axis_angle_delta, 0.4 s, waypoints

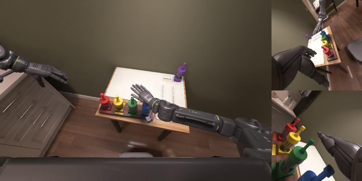R 438 -20 1015, 37 29 -88, 69 54 47, 25, tips 47 87 63, 22 121 81, 4 129 85, -15 122 82, -34 103 72. L 436 391 1168, 0 1 -100, -26 97 0, 81, tips 13 10 103, 18 -89 104, 3 -90 105, -11 -90 102, -24 -88 86. Base. Head 0 55. Camera 125 2 1557, 57 0 -82, 0 -100 0

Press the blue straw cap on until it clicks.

right position: -0.5 -3.3 -1.5; rotation: -0.71 0.36 0.61 0.1; thumb: 0.1 0.0 0.0; index: 0.0 -0.1 0.0; middle: 0.0 0.0 0.0; ring: 0.0 0.0 0.0; little: 0.0 0.1 -0.2
left position: 0.0 0.0 0.0; rotation: -0.16 0.99 -0.02 0.1
base: 0.0 0.0 0.0
